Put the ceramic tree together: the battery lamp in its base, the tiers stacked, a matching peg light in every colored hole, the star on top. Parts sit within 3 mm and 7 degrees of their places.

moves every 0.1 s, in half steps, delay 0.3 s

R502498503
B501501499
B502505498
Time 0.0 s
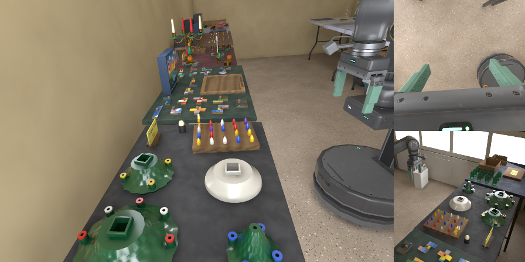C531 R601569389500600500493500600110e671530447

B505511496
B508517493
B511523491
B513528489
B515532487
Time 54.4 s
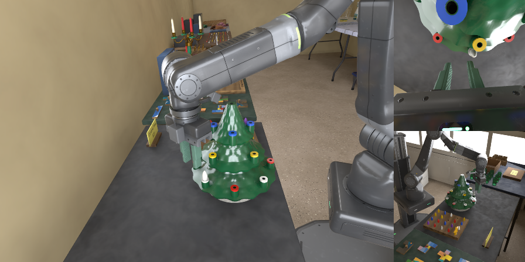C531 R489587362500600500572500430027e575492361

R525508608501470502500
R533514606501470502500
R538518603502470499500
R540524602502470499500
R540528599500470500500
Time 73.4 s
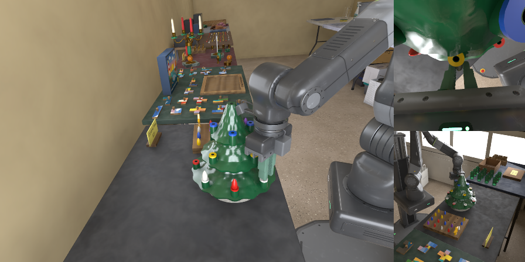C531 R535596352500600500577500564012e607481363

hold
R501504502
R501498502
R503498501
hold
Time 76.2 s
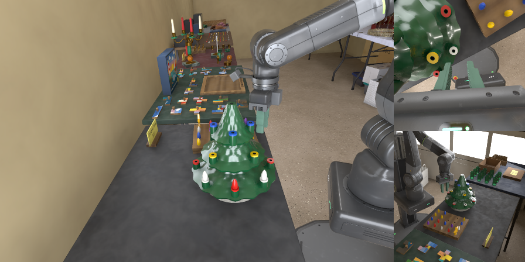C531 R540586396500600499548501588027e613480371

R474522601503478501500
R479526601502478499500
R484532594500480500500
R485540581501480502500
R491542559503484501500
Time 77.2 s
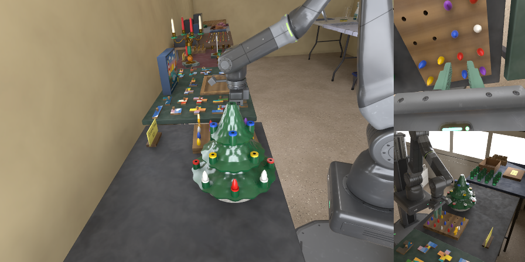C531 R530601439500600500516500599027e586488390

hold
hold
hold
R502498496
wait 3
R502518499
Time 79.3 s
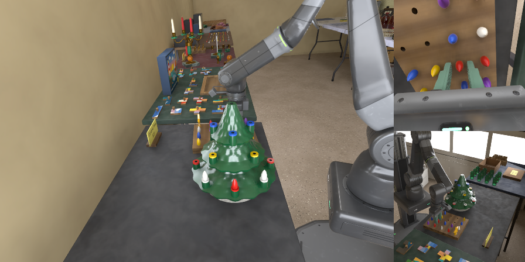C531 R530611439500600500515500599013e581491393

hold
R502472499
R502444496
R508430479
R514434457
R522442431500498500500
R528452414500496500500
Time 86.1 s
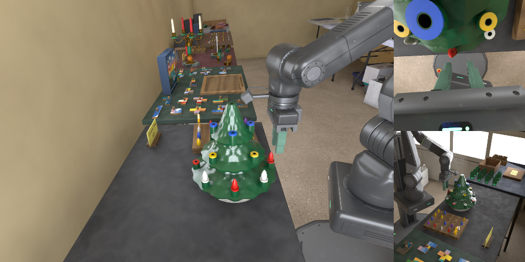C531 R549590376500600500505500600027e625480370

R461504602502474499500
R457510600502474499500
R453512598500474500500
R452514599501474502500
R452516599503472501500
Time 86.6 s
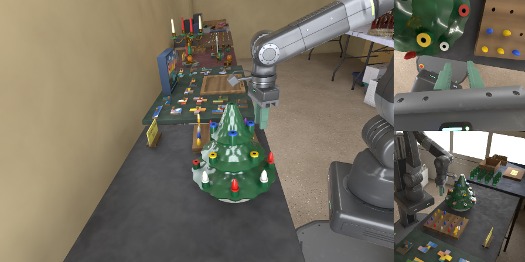C531 R542586402500600500481500598027e614480371

R452516596503472501500
R454518595500474500500
R457522596500474500500
R461532591503476501500
R467540578503476501500
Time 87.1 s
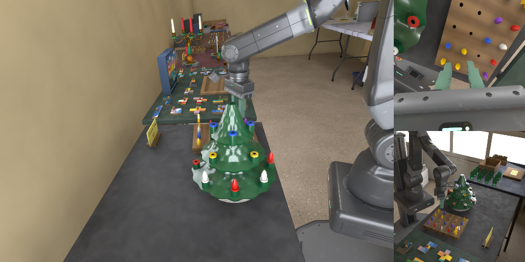C531 R527590431500600499455501589027e590486385

R475544557501482502500
R488540530501490502500
R497526511
R501510502
R500502500500498500500
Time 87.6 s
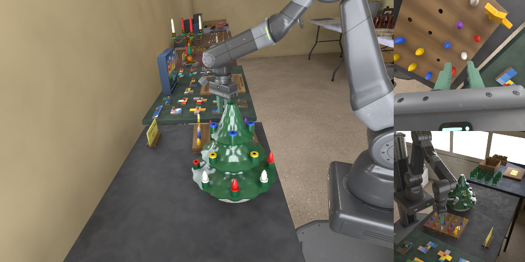C531 R519599450500600499438501579027e578494397

hold
hold
R501518497
R501536497
R502540499
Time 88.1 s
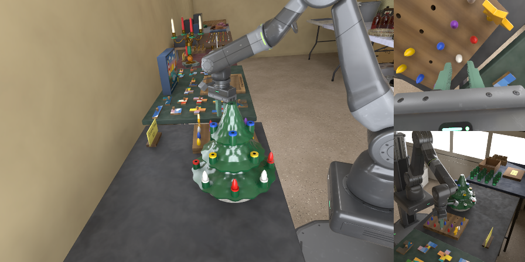C531 R518603452500600500436501577027e575495398

R502530499
R502514499
R502504499
R502500499
R502498499500500500472
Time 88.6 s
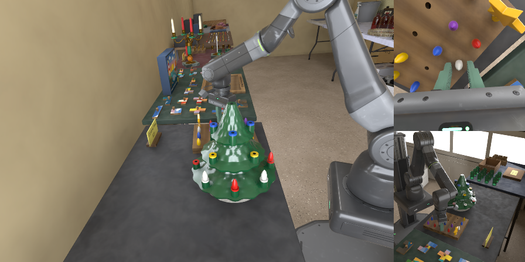C531 R518611452500600500436501577027e572498400

hold
hold
hold
hold
hold
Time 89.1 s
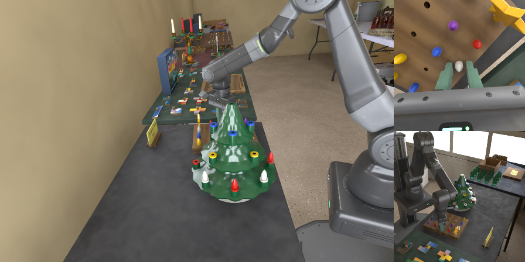C531 R518611452500600500436501577013e572498400

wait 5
R502498496
hold
hold
hold
R500472500
R502442496
R512428477
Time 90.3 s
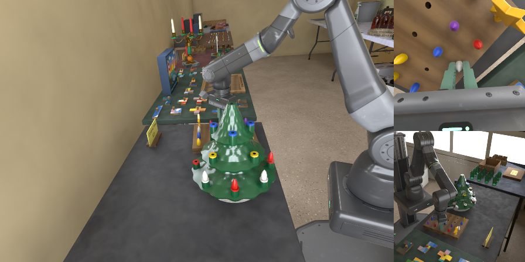C531 R518611451500600500436500577012e572498400

R521430453
R530440429
R538452415500500500500
R543462407
R545468403
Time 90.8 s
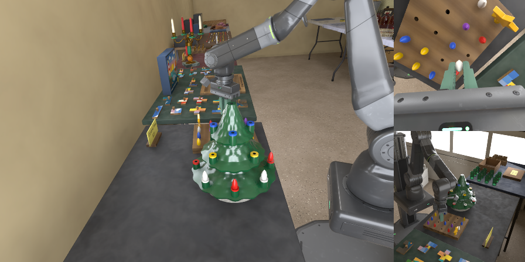C531 R521596445500600500436500577012e580492394

R544472402
R544474402
R540480399500498500500
R535488398
R523500402
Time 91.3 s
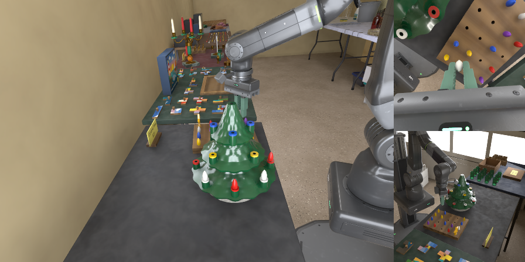C531 R534586416500600500436500577012e604482376

R513510413
R500520437
R492522463
R493516484
hold
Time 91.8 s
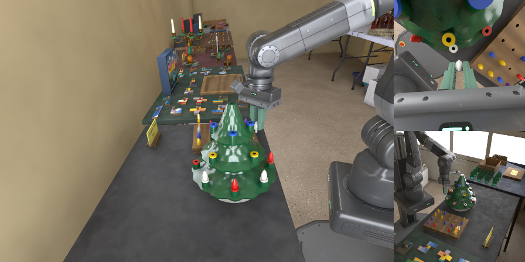C531 R539586394500600501436499577012e615480370

hold
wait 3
R499500503
hold
hold
hold
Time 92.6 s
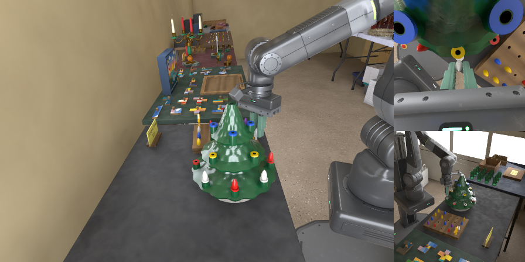C531 R538589390500600500436500577012e613480370

R500506500
R500512500
R500510500
hold
hold
hold
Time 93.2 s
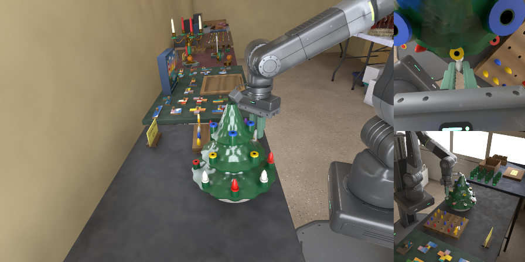C531 R538590391500600500436500577012e612480370

R503510501
R503520501
R503520501
R502518499
R502516499
R500516500
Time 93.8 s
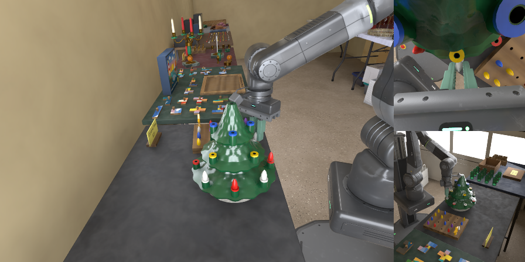C531 R538593391500600500436500577012e610480370

R501518502
R501520502
hold
hold
R502504499
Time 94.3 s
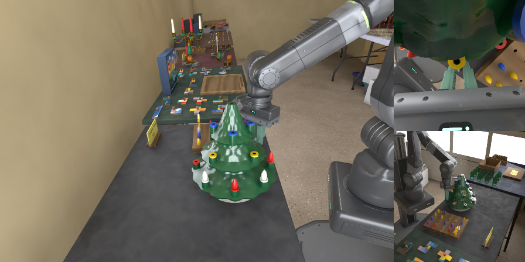C531 R538597391500600500436499577012e607481370

R502498499
hold
hold
hold
hold
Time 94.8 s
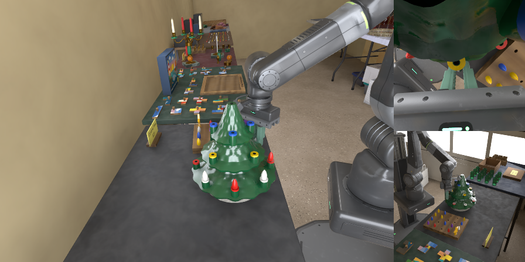C531 R538598391500600500436499577012e607481370

R500498500499500498515
hold
hold
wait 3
R509490507
R517472518
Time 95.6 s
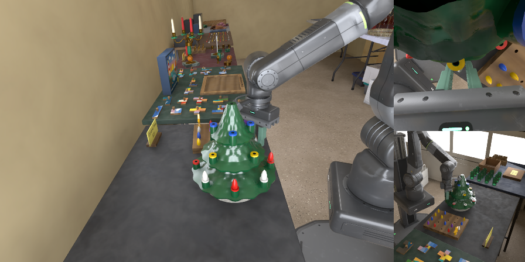C531 R538598391501600500436500577028e607481370

R520464537500494500500
R513464562501482502500
R502474582500474500500
R492486593500470500500
R483498596500468500500
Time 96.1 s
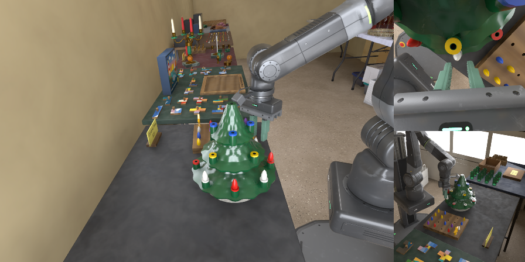C531 R541593395500600500434500575027e612480371

R478504597500466500500
R476508596502466499500
R476512596503468501500
R475516594503468501500
R475522591500466500500
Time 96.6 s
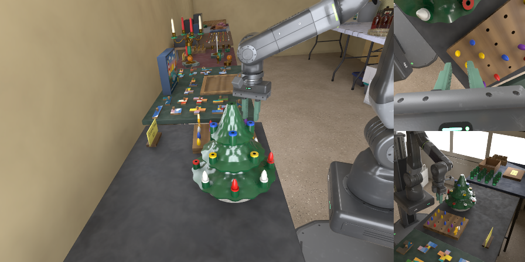C531 R538589419500600499416500554027e604482377

R477530583500468500500
R482540571503472501500
R488540551503478501500
R495534526501488502500
R500524507501494502500
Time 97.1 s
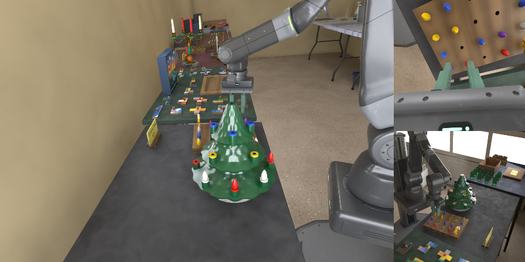C531 R531596447500600499403500523027e586489393

hold
hold
hold
hold
hold
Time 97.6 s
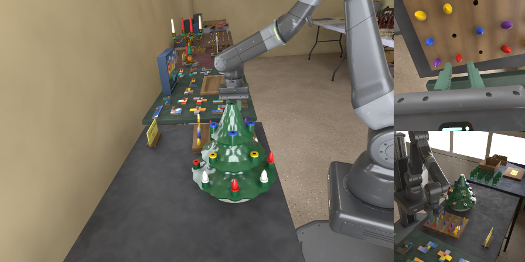C531 R529603452500600500401500514027e582492397

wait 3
R502518496
R502538496
R501540497
R502530499
R502514499
hold
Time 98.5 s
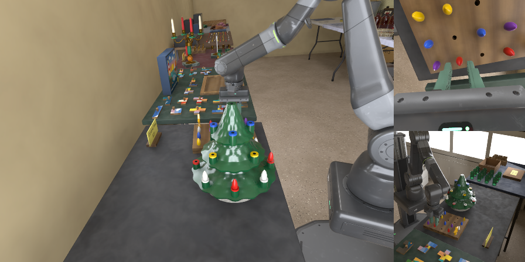C531 R530607452500600500401500514027e581493398

R502498499
R502500499500500500472
hold
hold
hold
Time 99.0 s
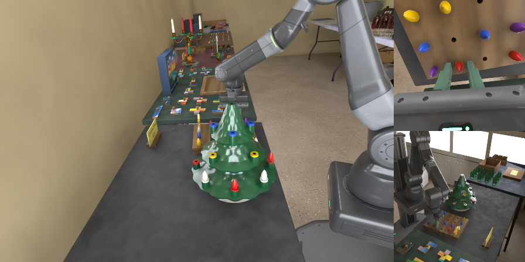C531 R530611452500600500401500514027e579494399

hold
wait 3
R502470499
R500444496
R497428476
R492430451
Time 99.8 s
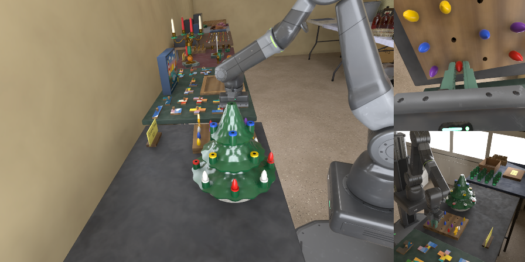C531 R530611452500600500401500514012e579494399

R486436429500498500500
R483448412499496498500
R481460402499496498500
R482466399500496500500
R481472397498496501500
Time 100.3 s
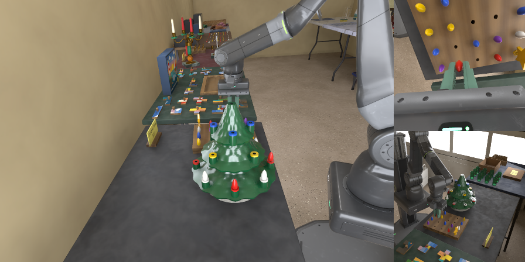C531 R527593440500600500401500514012e589487387

R481480397498496501500
R482494404
R486504413498498501500
R492514435
R495518461500498500500
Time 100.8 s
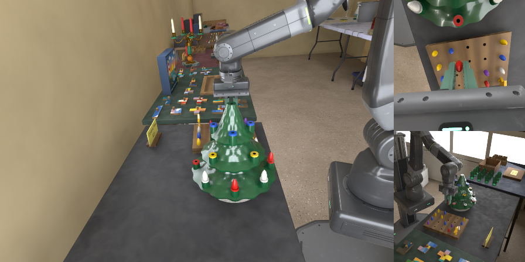C531 R522586412500600501400500510012e595484376

R499512482
hold
hold
hold
hold
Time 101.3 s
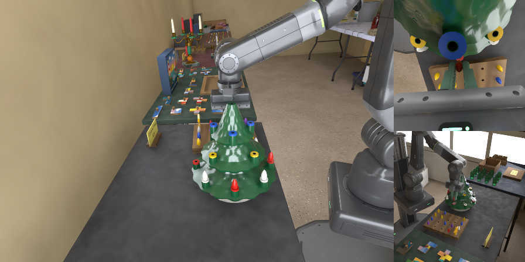C531 R520589400500600501400500508012e595484373

hold
R501500502
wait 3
R503508501
R503514501
hold
R501502502
hold
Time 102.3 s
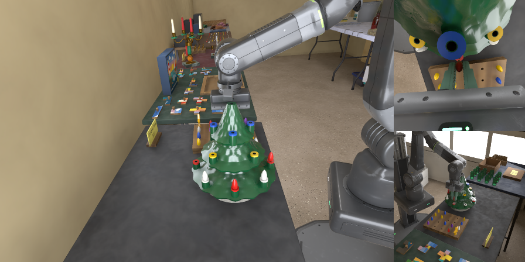C531 R520590400500600500400500509012e594484373

hold
R502508499
R502518499
R502520499
R502518499
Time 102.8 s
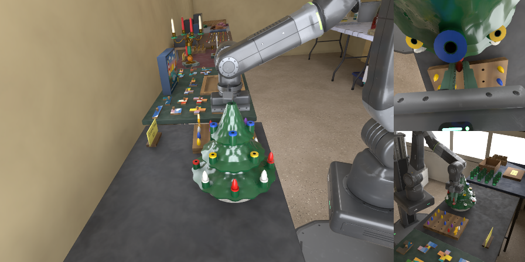C531 R520591400500600500400500509012e593484374

R502516499
R501516502
R503518501
R503520501
hold
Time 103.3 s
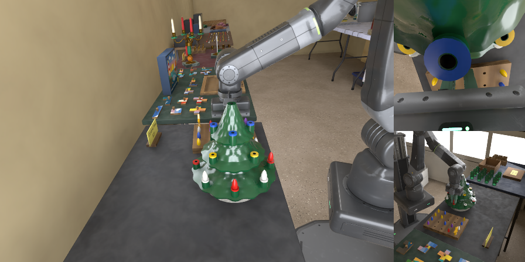C531 R520596400500600500400500509012e591485374

hold
R502506499
R502500499
R501498502
hold
hold
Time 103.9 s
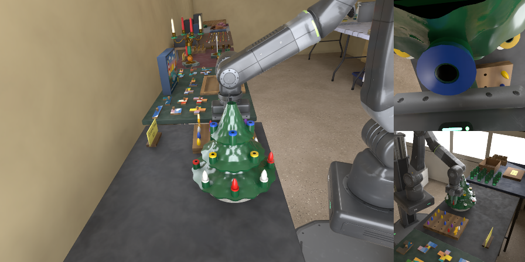C531 R520598400500600500400500509012e590485374

R500498500500500500515
hold
hold
hold
R503498501
hold
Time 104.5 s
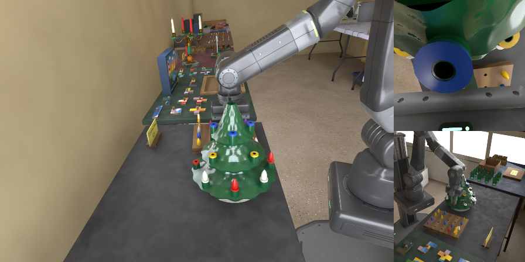C531 R520598400500600500400500509013e590485374

R502490511
R500472528
R488462551
R469466572500498500500
R451480585
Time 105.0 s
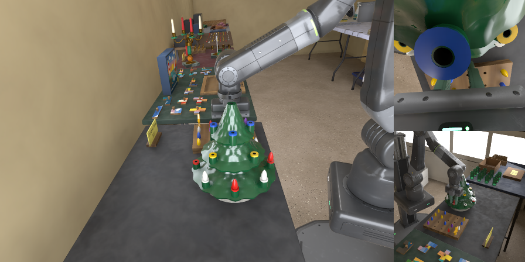C531 R520595403500600500400500509027e591485375

R438494588500498500500
R435508586500496500500
R432518582
R438528576501498502500
R449542567501498502500
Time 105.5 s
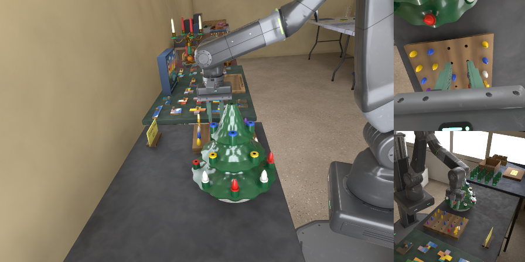C531 R508590423501600500400501507027e582489382

R465546551501498502500
R480540528
R493526511
R499512503
hold
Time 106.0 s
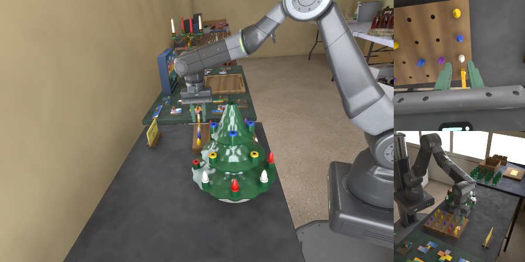C531 R493601441500600499400500505027e563502395

hold
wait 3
R501496497
hold
R502498499
hold
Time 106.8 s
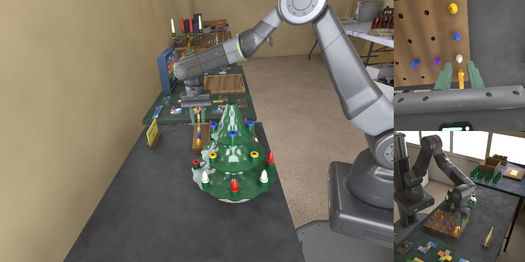C531 R493603441500600500400500505027e562503395

hold
R502520499
R503538501
R503540501
R502530499
R502516499
hold
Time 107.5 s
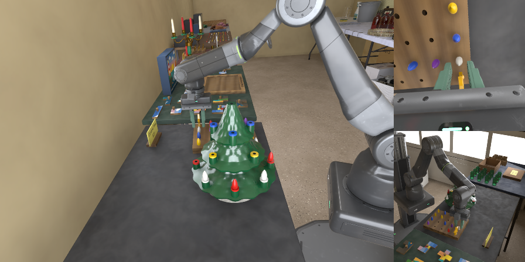C531 R493608442500600500400500505027e560505396

hold
R502498499500498500472
hold
R502498499500500500500
hold
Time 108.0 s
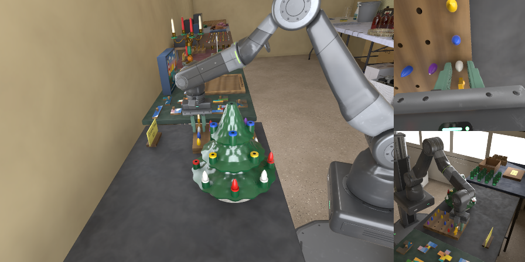C531 R493611442500600500400500505027e559505396

hold
hold
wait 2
R502470499
R502442499
R500424493500498500500
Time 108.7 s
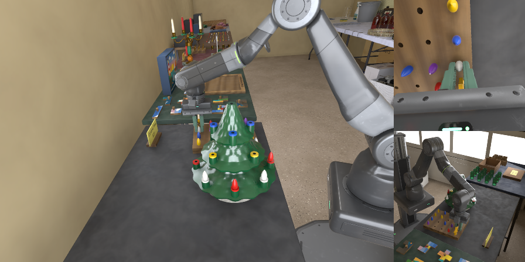C531 R493611441500600500400500504012e559505396

R501426483500494500500
R504432463500482500500
R506444440500470500500
R507458426500464500500
R507468421500464500500
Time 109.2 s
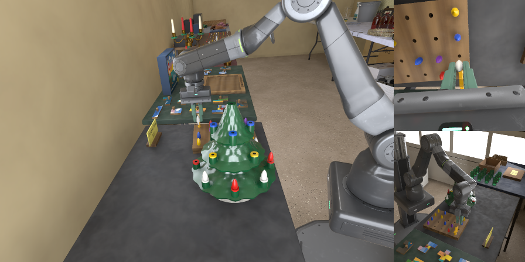C531 R493595439500600500400500500012e566499392

R507478419500464500500
R508482416500464500500
R510488415498464501500
R511494417497462499500
R515504419499464498500
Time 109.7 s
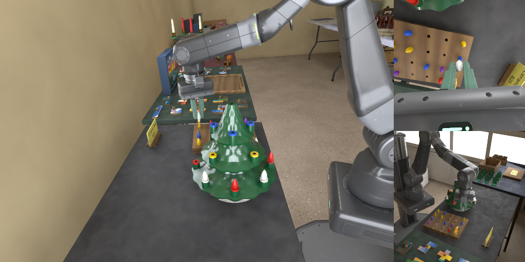C531 R495586421500600501404500471012e572493383

R519512426500468500500
R518516445500476500500
R516518467498488501500
R510512485498496501500
hold
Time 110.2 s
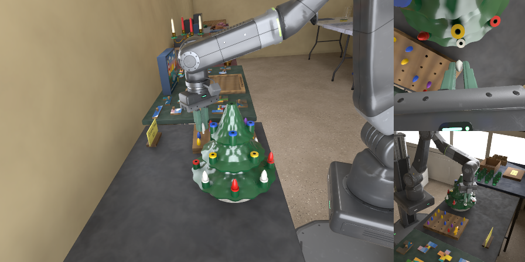C531 R498587397500600500421500439012e579489373

hold
hold
hold
R500506500
R500512500
R502510499
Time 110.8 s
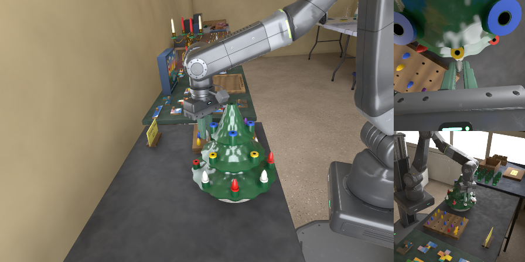C531 R500589394500600500423500436012e580489372

hold
hold
R503498501
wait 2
R503498501
hold
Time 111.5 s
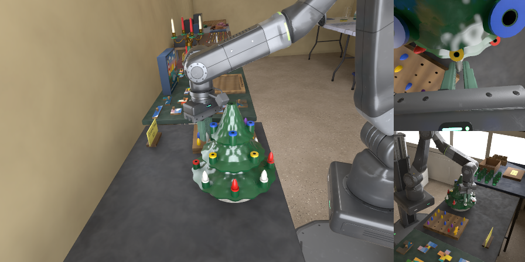C531 R500591394500600500423500436012e579489372

hold
R503510501
R503518501
R503520501
R503516501
R503516501
R503516501
R503520501
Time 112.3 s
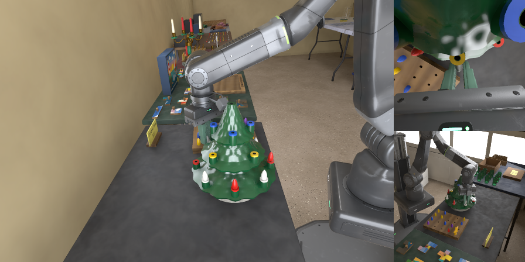C531 R500595394500600500423500436012e578490372

R503520501
hold
hold
R502504499
R502500499
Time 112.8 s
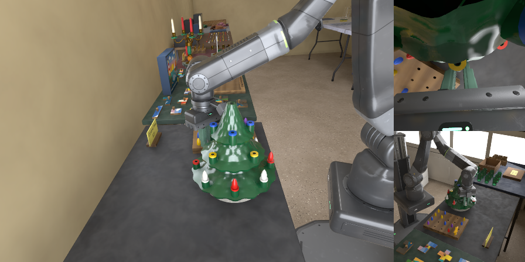C531 R500598394500600500423500436012e576491373

R503498501
hold
hold
R503498501500500500516
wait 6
R502498499
R497488507
